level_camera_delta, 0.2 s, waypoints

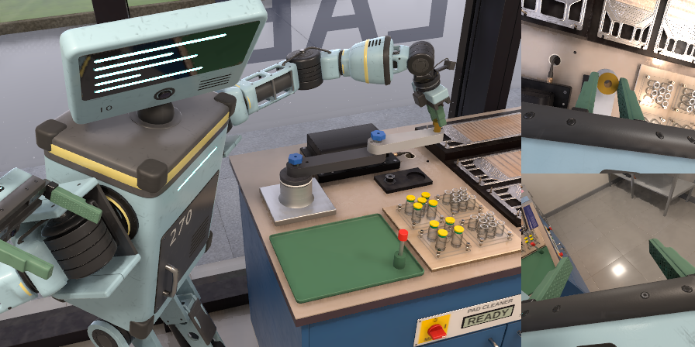R -275 411 523, 88 42 -22, -23 -4 -97, 110. L 475 658 1316, 37 92 10, 26 0 -97, 28. Base. Camera 860, -3 52 85, 100 5 0

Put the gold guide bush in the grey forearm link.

R500500500500500500500 L500508501500500500472 B500500500
